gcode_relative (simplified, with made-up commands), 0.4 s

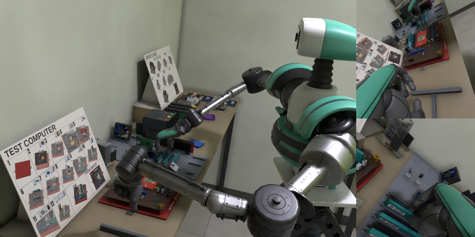R 471 -360 862, 5 -1 -100, 95 -30 5, 0, tips 15 39 124, 24 54 126, 7 54 125, -10 40 61, -21 40 55. L 526 194 967, 0 0 -100, -18 98 0, 8, tips 18 -30 107, 18 -64 108, 7 -44 74, -10 -41 66, -22 -39 60. Base. Camera 434 1057 1565, -1 -94 -35, -99 -3 10

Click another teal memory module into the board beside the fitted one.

T1 G91 G1 X0.2 Y0.0 Z22.4 A0.0 B0.0 C0.0 S0.0
T1 M100 (ring) 0.1 1.0 -3.5
T1 M100 (little) -0.7 0.6 -2.7
T2 G91 G1 X0.0 Y0.0 Z0.0 A0.0 B0.0 C0.0 S7.8
